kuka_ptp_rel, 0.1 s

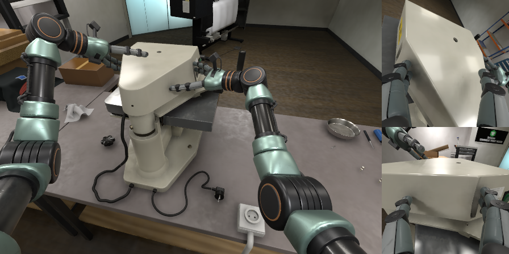R joints 61 -20 49 55 -63 23, 726 173 404, 33 93 -18, 94 -32 12, 126, tips 0 -75 146, 12 74 146, -12 75 147. L joints 58 34 75 64 -88 91, 712 367 449, 69 -50 -52, -26 -85 47, 126, tips 0 75 146, 12 -73 147, -12 -73 147. Torso joints 734. Camera 139 22 703, 73 17 -66, 22 -97 0

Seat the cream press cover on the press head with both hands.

R: PTP_REL {A1 0.20, A2 0.15, A3 -0.76, A4 0.55, A5 0.08, A6 -0.65}
R: GRIP(117.3)
L: PTP_REL {A1 -0.32, A2 -0.01, A3 0.06, A4 0.04, A5 0.23, A6 -0.12}
L: GRIP(116.2)
